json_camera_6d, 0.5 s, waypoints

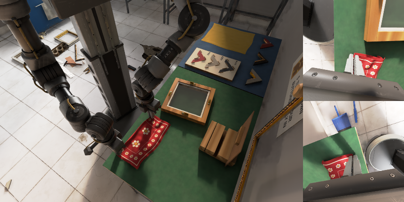R -145 220 745, 16 64 75, -78 -39 50, 2. L 0 69 846, 16 64 75, 78 39 -49, 5. Base. Camera 741, -5 -58 -81
{"right": {"position": [-0.145, 0.220, 0.745], "rotation": [-0.608, 0.663, -0.436, -0.777, -0.386, 0.497], "gripper": 0.002}, "left": {"position": [0.000, 0.069, 0.846], "rotation": [0.610, -0.661, 0.437, 0.777, 0.389, -0.495], "gripper": 0.005}, "base": [0.000, 0.000, 0.000]}

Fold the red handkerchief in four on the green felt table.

{"right": {"position": [-0.132, 0.196, 0.695], "rotation": [-0.648, 0.622, -0.440, -0.740, -0.377, 0.557], "gripper": 0.001}, "left": {"position": [0.009, 0.046, 0.795], "rotation": [0.636, -0.633, 0.441, 0.754, 0.390, -0.528], "gripper": 0.001}, "base": [0.000, 0.000, 0.000]}
